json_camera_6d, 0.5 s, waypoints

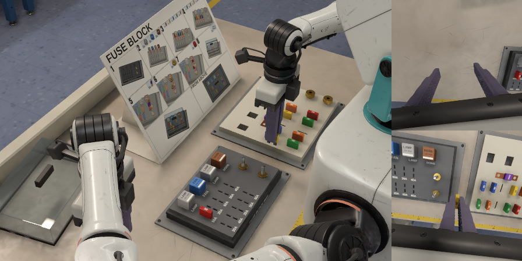R 177 8 1297, 1 75 66, 51 -57 64, 8. L -144 201 992, 1 75 66, 33 -63 70, 80. Base. Camera 953, 0 -75 -66
{"right": {"position": [0.177, 0.008, 1.297], "rotation": [-0.860, -0.331, 0.388, 0.510, -0.573, 0.642], "gripper": 0.008}, "left": {"position": [-0.144, 0.201, 0.992], "rotation": [-0.943, -0.217, 0.254, 0.334, -0.626, 0.705], "gripper": 0.080}, "base": [0.000, 0.000, 0.000]}

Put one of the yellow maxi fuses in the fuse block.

{"right": {"position": [0.062, 0.098, 1.205], "rotation": [-0.860, -0.336, 0.384, 0.510, -0.567, 0.647], "gripper": 0.000}, "left": {"position": [-0.144, 0.201, 0.992], "rotation": [-0.943, -0.217, 0.254, 0.334, -0.627, 0.704], "gripper": 0.080}, "base": [0.000, 0.000, 0.000]}
